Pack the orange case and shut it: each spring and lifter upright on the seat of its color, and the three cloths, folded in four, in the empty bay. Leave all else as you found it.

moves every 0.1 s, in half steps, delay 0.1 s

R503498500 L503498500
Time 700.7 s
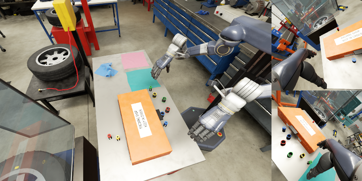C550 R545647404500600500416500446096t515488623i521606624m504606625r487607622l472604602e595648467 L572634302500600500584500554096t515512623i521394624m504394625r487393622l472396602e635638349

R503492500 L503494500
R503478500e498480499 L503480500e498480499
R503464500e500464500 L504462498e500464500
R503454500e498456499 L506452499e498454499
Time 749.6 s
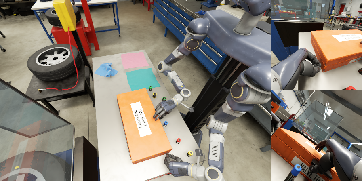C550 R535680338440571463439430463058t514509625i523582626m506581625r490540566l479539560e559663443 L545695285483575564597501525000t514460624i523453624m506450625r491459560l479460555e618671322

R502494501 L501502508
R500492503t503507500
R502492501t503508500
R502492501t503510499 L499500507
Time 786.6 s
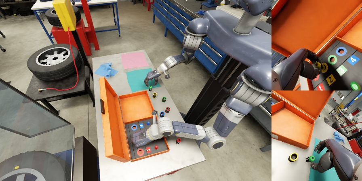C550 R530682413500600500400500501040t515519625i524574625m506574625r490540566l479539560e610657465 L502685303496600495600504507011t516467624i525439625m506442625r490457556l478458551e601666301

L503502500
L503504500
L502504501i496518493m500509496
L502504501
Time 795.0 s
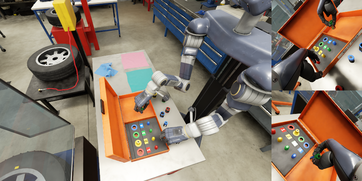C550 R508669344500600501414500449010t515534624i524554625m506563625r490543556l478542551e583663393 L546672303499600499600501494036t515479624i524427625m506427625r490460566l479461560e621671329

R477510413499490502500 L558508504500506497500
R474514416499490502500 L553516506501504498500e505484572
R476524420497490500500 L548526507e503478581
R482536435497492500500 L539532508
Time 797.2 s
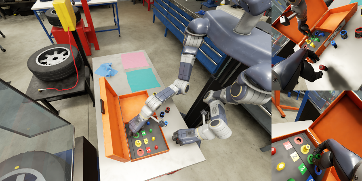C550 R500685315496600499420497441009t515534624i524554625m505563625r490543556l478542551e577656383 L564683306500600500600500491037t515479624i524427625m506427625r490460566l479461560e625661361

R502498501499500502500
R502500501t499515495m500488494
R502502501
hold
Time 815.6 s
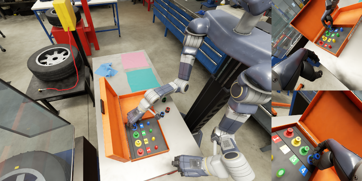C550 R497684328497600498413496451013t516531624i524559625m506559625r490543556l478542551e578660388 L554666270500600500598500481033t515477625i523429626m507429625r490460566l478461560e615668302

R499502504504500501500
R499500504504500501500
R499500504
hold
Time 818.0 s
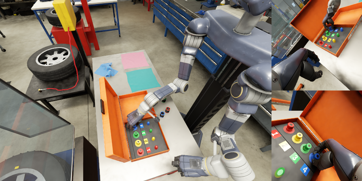C550 R496690328496600502413498451013t515531624i524559625m507560625r490543556l478542551e578660389 L554666270500600500598500482033t515477625i523429626m507429625r490460566l478461560e615668302

R502506501
R502508501
R502498501
hold
hold
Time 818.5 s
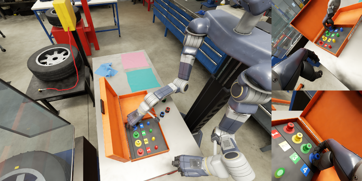C550 R496690328496600502413498451013t515531624i524559625m507560624r490543556l478542551e578660389 L554666270500600500598500482033t515477625i523429626m507429625r490460566l478461560e615668302

hold
hold
hold
R502500504t500508498i499498500m499494498
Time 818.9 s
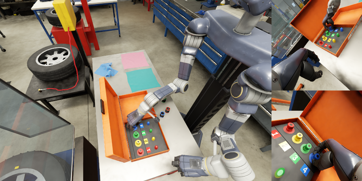C550 R496690328496600502413498451013t515531624i524559625m507560624r490543556l478542551e578660389 L554666270500600500598500481033t515477625i523429626m507429625r490460566l478461560e615668302

Rt500499500i500499500m500499500
Rt500498500i500501500m500501500
Rt500497500i500503500m500503500
Rt500497500i500504500m500504500
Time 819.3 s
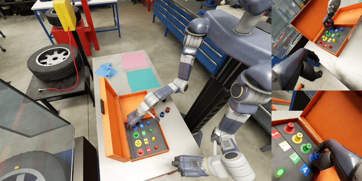C550 R496690328496600502413498451016t515529624i524559625m507560625r490543556l478542551e578660389 L554666270500600500598500482033t515477625i523429626m507429625r490460566l478461560e615668302

Rt500493500i500509500m500509500r500499502l500499501
R502498501t500495500i500508500m500509500r500497503l501498505
Rm500506500r500499505l500499504
Ri500503500r500499503l501498504
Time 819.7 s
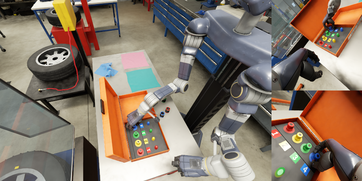C550 R496690328496600502413498451030t515523624i524567625m507569625r490542557l478541552e578661390 L554666270500600500598500482033t515477625i523429626m507429625r490460566l478461560e615668302

Rr500501505l500499505
Rr500499505
Rr500499505
Rr500500502
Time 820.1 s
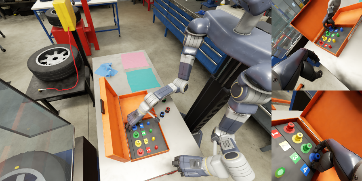C550 R496690328496600502413498451033t515523624i524570625m507571625r490541563l478539558e578660389 L554666270500600500598500482033t515477625i523429626m507429625r490460566l478461560e615668302

Rr500500501l501500501
hold
R500486503
R500466503
R505444504498498499500
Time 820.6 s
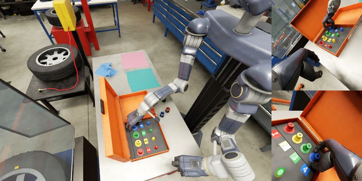C550 R496689328496600502413498451033t515523624i524570625m507571625r490540566l479539560e578660389 L554666270500600500598500482033t515477625i523429626m507429625r490460566l478461560e615668302

R512428507498496499500
R528434517500490500500t500498500i500502500m500502500
R551460529501478498500
R566480536500470497500t500496500i500504500m499504500
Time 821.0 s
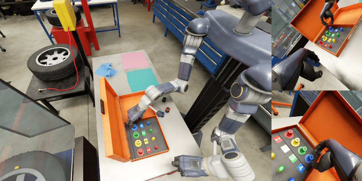C550 R499676330496600501415498448033t515522624i524571625m507571625r490540566l479539560e577659387 L554666270500600500598500481033t515477625i523429626m507429625r490460566l478461560e615668302

R572488538498468496500
R573492539498468496500t500496500i500504500m500504500
R573494539501468496500
R573496537501468496500i500502500m500502500
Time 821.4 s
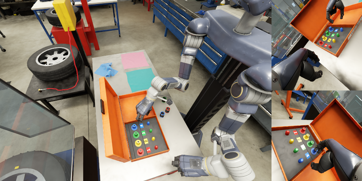C550 R514673337498600500429498429041t515519624i524575625m506575625r490540566l479539560e582665397 L554666270500600500598500481033t515477625i523429626m507429625r490460566l478461560e615668302

R571500535500468497500
R571506535500468497500
R570510534501468498500
R569512531500468500500
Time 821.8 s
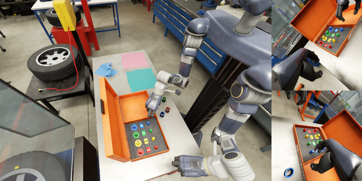C550 R529673345500600500448500415045t514517624i524577625m506577625r490540566l479539560e587669408 L554666270500600500598500481033t515477625i523429626m507429625r490460566l478461560e615668302

R568514530498468499500
R557524527500472497500
R539534518501482498500
R523540510500490500500
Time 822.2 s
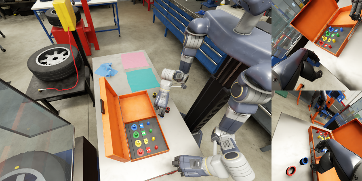C550 R544676351500600499469499405045t515517624i524577625m506577625r490540566l479539560e591671422 L554666270500600500598500481033t515477625i523429626m507429625r490460566l478461560e615668302

R509538505
R503526502
hold
hold
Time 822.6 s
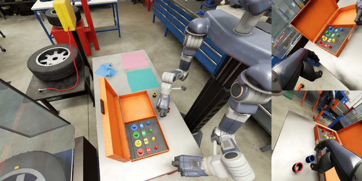C550 R546684352500600500473500404045t515517624i524577625m506577625r490540566l479539560e593671430 L554666270500600500598500482033t515477625i523429626m507429625r490460566l478461560e615668302

hold
R500506503
R502514504
R503522502
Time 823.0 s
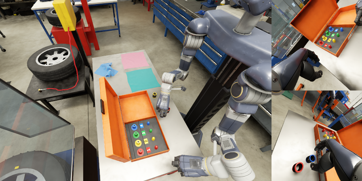C550 R546685352500600500473500404045t515517624i524577625m506577625r490540566l479539560e593671430 L554666270500600500598500482033t515477625i523429626m507429625r490460566l478461560e615668302

R502526501
R503526502
R503526502m500499500
R502520501
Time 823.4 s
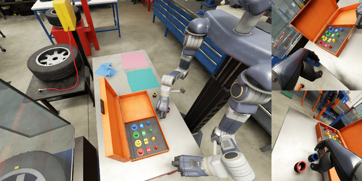C550 R547691352500600500473500404045t515517624i524577625m506577625r490540566l479539560e594671434 L554666270500600500598500482033t515477625i523429626m507429625r490460566l478461560e615668302

R502512501
hold
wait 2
Rt500505500i500496500m500496500
hold
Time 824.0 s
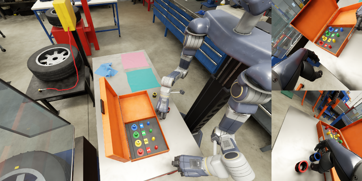C550 R547693352500600500473500404045t515517624i524577625m506576625r490540566l479539560e594670435 L554666270500600500598500482033t515477625i523429626m507429625r490460566l478461560e615668302

Ri500496500m500496500
Rt500504500i500496500m500496500
Rt500504500i500496500m500496500
Rt500504500i500496500m500496500
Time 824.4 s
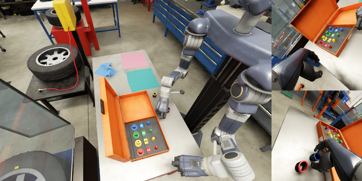C550 R547693352500600500473500404035t515522624i524572625m506571625r490540566l479539560e594670435 L554666270500600500598500482033t515477625i523429626m507429625r490460566l478461560e615668302

Rt500504500i500496500m500496500
Rt500504500i500496500m500496500
Rt500504500i500496500m500496500
Rt500499500i500496500m500501500
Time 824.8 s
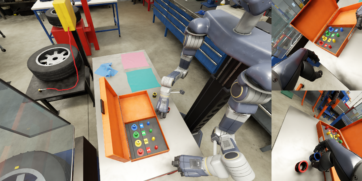C550 R547693352500600500473500404026t515526625i524567625m506567625r490540566l479539560e594670435 L554666270500600500598500482033t515477625i523429626m507429625r490460566l478461560e615668302

Rt500499500i500496500m500501500
Rt500505499i499500500m500498499
Rt501512497i499498499m500494498r500500498l500501498
Rt501513497r500500497l501500497
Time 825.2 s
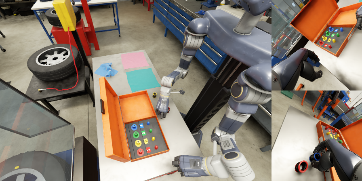C550 R547693352500600500473500404025t515525625i524564625m506567625r490540566l479539560e594670435 L554666270500600500598500482033t515477625i523429626m507429625r490460566l478461560e615668302

Rt501512497i499495499m500494498
Rt501512497m500493498r500500497l501500497
Rr500500497
Ri499494498l500500498
